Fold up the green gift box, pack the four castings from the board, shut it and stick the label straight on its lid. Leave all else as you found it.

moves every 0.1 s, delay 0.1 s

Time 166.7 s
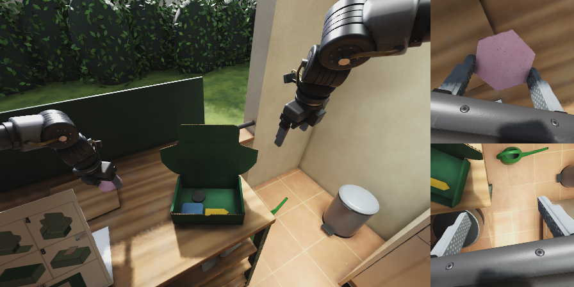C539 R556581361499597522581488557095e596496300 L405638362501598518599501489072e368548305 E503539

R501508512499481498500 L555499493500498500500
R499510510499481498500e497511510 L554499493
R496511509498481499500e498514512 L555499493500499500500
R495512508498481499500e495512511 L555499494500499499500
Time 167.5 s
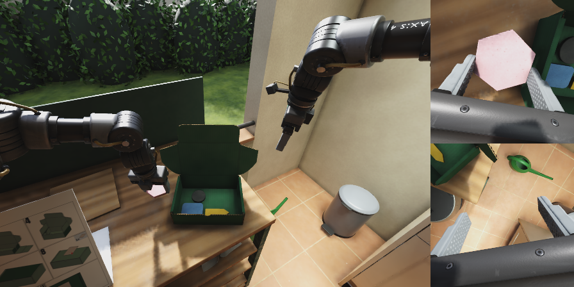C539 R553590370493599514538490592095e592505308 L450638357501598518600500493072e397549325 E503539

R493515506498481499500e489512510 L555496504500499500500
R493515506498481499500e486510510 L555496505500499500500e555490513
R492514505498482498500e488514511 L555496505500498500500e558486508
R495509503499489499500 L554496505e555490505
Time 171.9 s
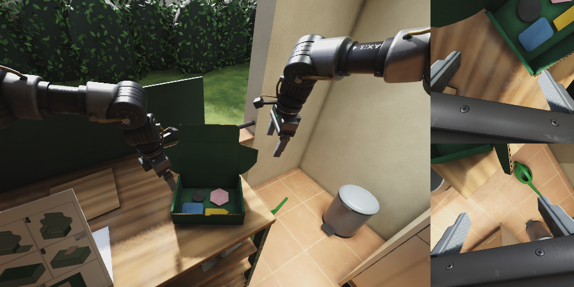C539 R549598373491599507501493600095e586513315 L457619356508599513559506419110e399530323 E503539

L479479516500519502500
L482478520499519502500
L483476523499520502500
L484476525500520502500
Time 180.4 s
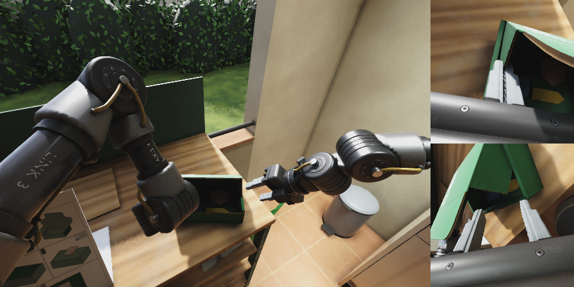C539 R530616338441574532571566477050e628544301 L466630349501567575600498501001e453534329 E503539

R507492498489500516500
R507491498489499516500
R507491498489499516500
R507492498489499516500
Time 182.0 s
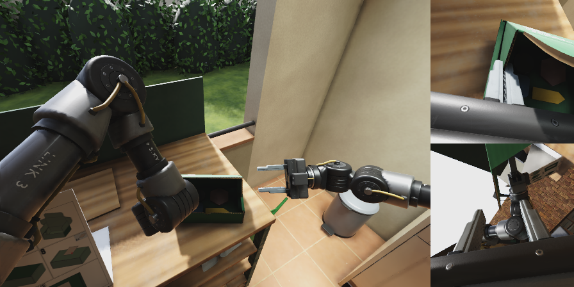C539 R531605342400506501503571429050e637574289 L466630349501567574600498501001e453533329 E503539

R472499501499500502500
R470499500
R476500500
R488501500
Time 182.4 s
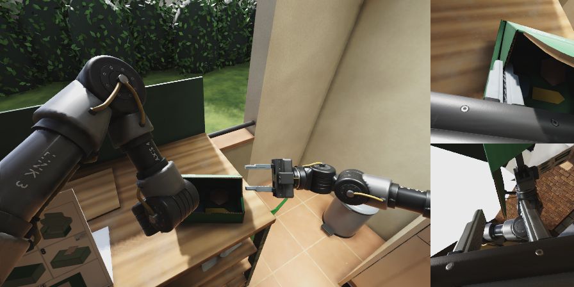C539 R521605342400500501499568427050e631579294 L466630349501567574600498501001e453533329 E503539

hold
hold
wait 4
R501500501
hold
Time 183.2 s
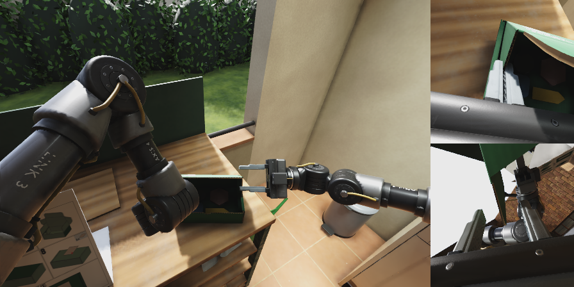C539 R518605343400500501499568427050e630580295 L466630349501567574600498501001e453533329 E503539

hold
hold
R499500500500500500460
R499500500500500500460
R500500500500500500460
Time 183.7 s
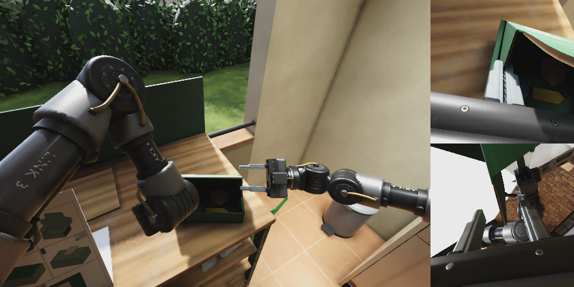C539 R518605343400500501499568427050e630580295 L466630349501567574600498501001e453533329 E503539

R500500500500500500460
R500500500500500500467
hold
hold
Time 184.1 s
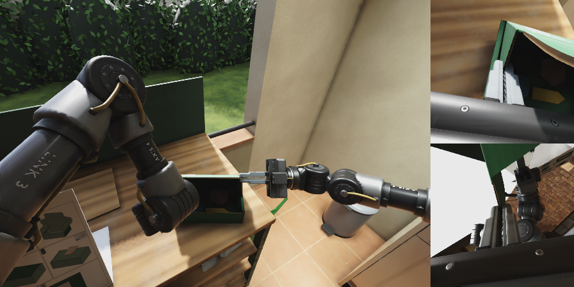C539 R518605343400500501499568427004e630580295 L466630349501567574600498501001e453533329 E503539

hold
L500501500500500500514
hold
hold
L500500501
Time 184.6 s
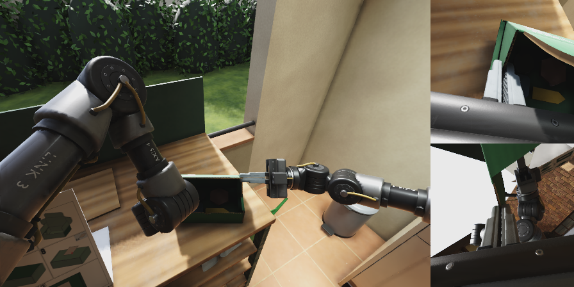C539 R518605343400500501499568427002e630580295 L466630349501567574600498501011e453534329 E503539

R500502498504500500500 L500494494e512492496
R500505495512500500500 L500484483e540478485
R500508492518500500500 L490478483501498497504e536477484
R501509492520500500500 L472477497503495491500e486487500
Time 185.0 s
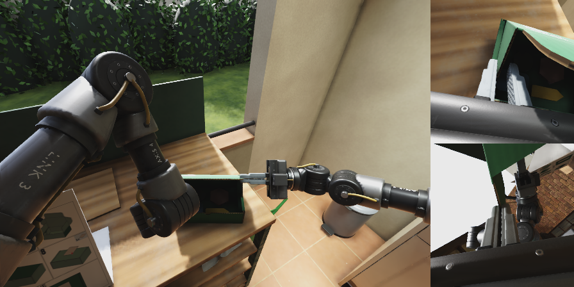C539 R518606342400500501499574432002e631580295 L467627345501567574600497501015e460530326 E503539

R499509493520500499500 L461475511504492486500e442487510
R496510495520500499500 L462470522504492485500e412471502
R496510496520500499500 L471464526504492485500e390464489
R500509495520500500500 L479460525505493486500e378478479
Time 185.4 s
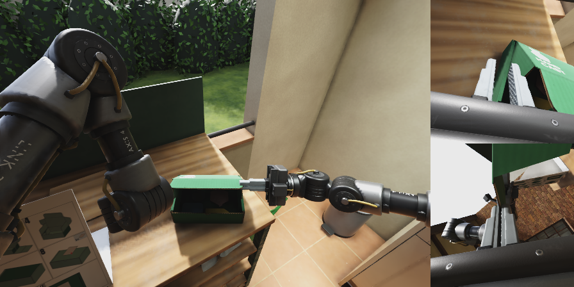C539 R518609339400500501500589455002e630580294 L454616348505563578598481510019e442521327 E503539

R501508495519500500500e499499502 L482459524505494486500
R501509495519500500500e498499502 L478460524504494486500e386517462
R500510497521500500500 L473458524505493485500e398524455
R500511497521500499500 L469459523505493485500
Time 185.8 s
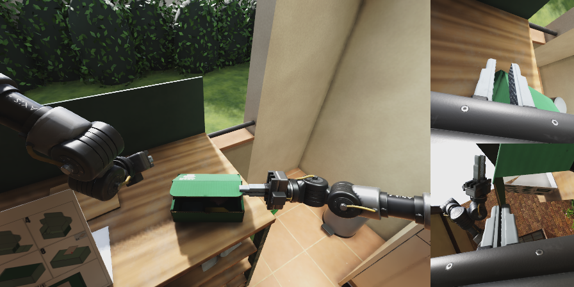C539 R518613337400500501500597478002e629580295 L446602358508557582592463517019e394517316 E503539

R500511497521500499500 L469460522505493485520
R500510498520500500500 L468461520505493485500
R500510498520500500500 L463466517505493485500
R500510499521500500500 L455474512505493485500
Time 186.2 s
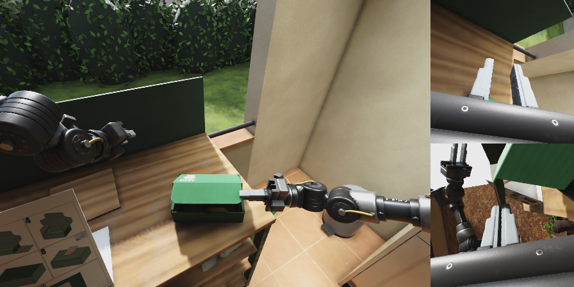C539 R518618336400500501500600510002e629582296 L432584368510549587578442524032e366526297 E503539

R500510500521500500500 L450481507505493485500e462528449
R500511500520500499500 L448484504505492485500
R500510501520501499500 L448484504505492485500
R500510502521500500500 L448484504505493485500
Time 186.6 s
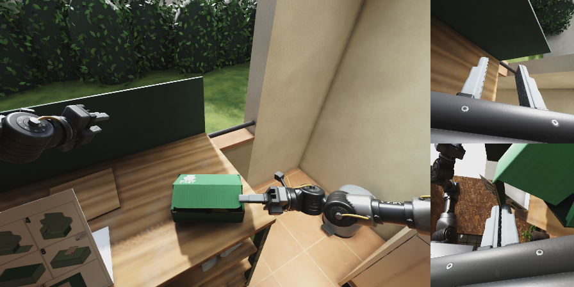C539 R518622336400500501501593538002e628583296 L412574372510541591560425527039e350537277 E503539

R500510502521500500500 L447484505505493485500
R500509502520500500500e494501505 L448485504505493486500
R500508503520500500500 L448485504505492486500
R500509504520500499500 L448485504505492485500
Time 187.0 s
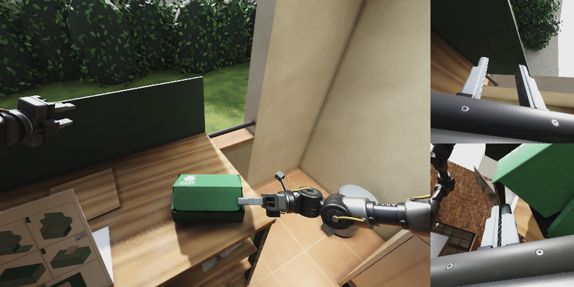C539 R518626337400500501501578563002e625585298 L390568374508533594540412527039e343547260 E503539

R500509504521500499500 L455487503504493487500
R500508504521500500500 L474492502
R500507505520500500500 L493498501501499498500
R500507506520500500500
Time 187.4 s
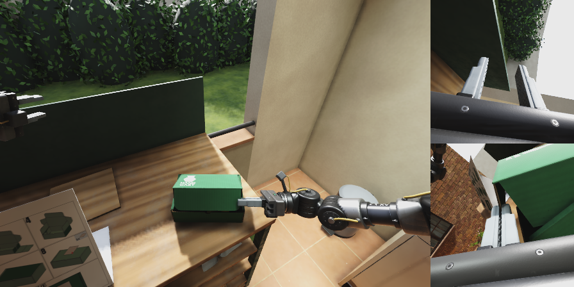C539 R518629338400500501501556583002e623586299 L373563376505527596523406525039e341552252 E503539

R501508504519500499500
R500511501516501499500
R500514498513501500500
R500514497510500500500
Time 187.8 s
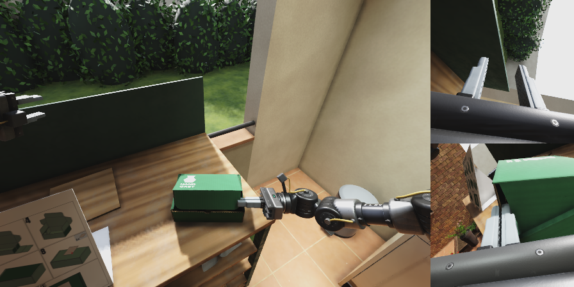C539 R518633340400500502502533594002e620587300 L372563376505526596522406525039e341552252 E503539

R500511496506500500515
R500506495501500500506
R500502495498500500508
hold
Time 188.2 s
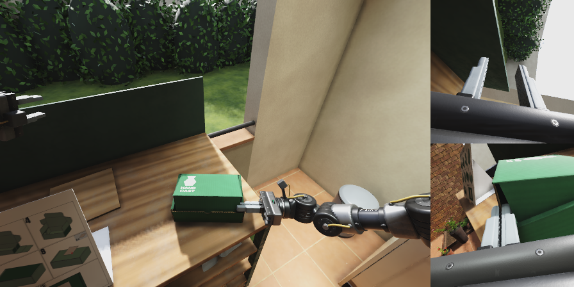C539 R518637338400500502502525597003e619590300 L372563376505526596522406525039e341552252 E503539

R507500499
R525499500
R535499500499500500500 L501499500
R524499499
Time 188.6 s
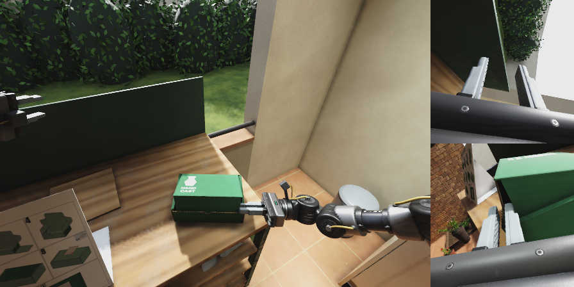C539 R522637337400500502502526596009e622589298 L372563376505526596522406525039e341552252 E503539

R508500499
hold
hold
hold
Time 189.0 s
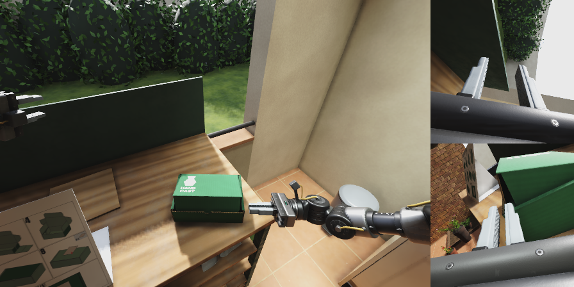C539 R528637337400500502502527596009e624589296 L372562376505526596522406525039e341552252 E503539

hold
hold
R502499500 L501499499
hold
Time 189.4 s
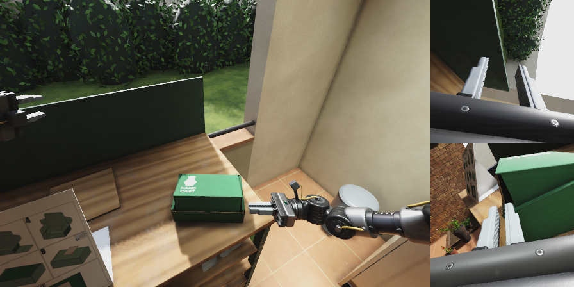C539 R528637337400500502502527596009e625589296 L373563376505526596522406525039e341552252 E503539

R500500500
hold
hold
R501494503503504495491
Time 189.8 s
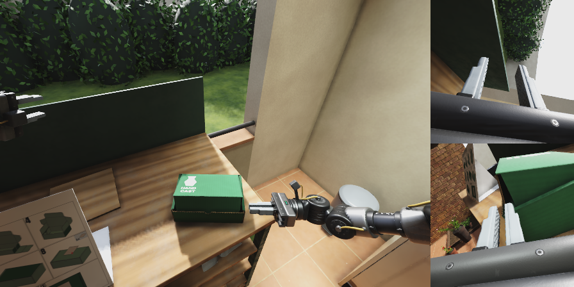C539 R528637337400500502502527596009e625589296 L373563376505526596522406525039e341552252 E503539

R502488506506508489500
R503485506508510487500
R503485506508510486500e517469495
R502486506508509487500e515475493
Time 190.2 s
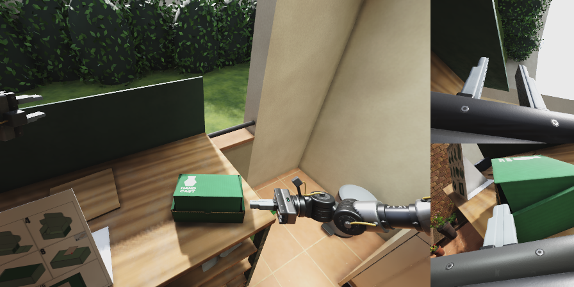C539 R529633339401511512514519597000e629579296 L373563376505526596522406525039e341552252 E503539

R502486507508509487500e514479492
R499487507506510487500e509480496
R495488507504511487500e504480501
R487489507500512488500e496483508
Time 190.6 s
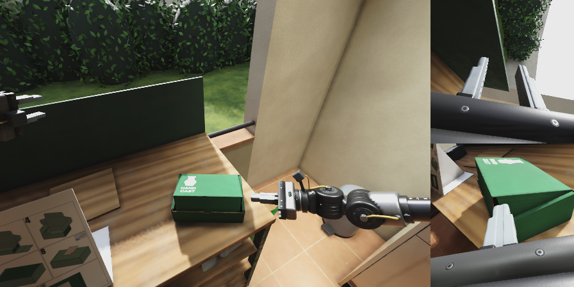C539 R529628342407526525527506596000e635570293 L373563376505526596522406525039e341552252 E503539

R480491507497513489500e488484516 L500500500
R476491508495514489500e480482523
R476493508494514489500
R475496507494514490500
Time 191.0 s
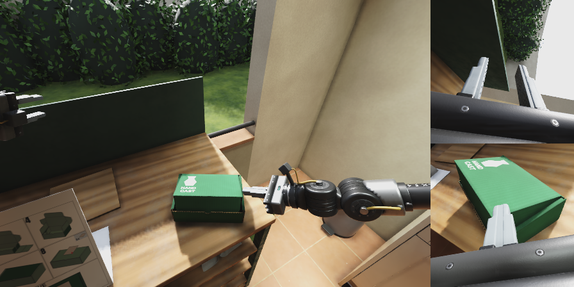C539 R522623345420543542547501588000e630563299 L373562376505526596522406525039e341552252 E503539

R476502505494514490500
R478508504493514490500
R481514503494514491500
R485526500495511493500
